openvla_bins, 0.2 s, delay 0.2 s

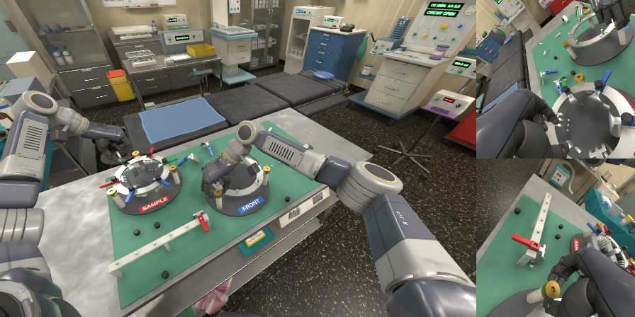R -68 113 609, 0 73 68, -95 21 -22, 21, tips 15 29 124, 24 65 125, 6 64 125, -9 40 64, -21 40 57. L -409 -11 634, 0 73 69, -82 39 -42, 17, tips 15 -24 124, 15 -70 126, 7 -43 75, -10 -40 66, -21 -39 60. Base. Camera 605, 0 -73 -68

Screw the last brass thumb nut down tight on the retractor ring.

127 128 129 129 171 170 15 128 129 127 128 127 128 128 127 128 128 128 127 128 128 127 128 128 128 128 128 128 44 128 128 128 128 128 128 128 128 128 128 128 128 128 128 128 128 128 128
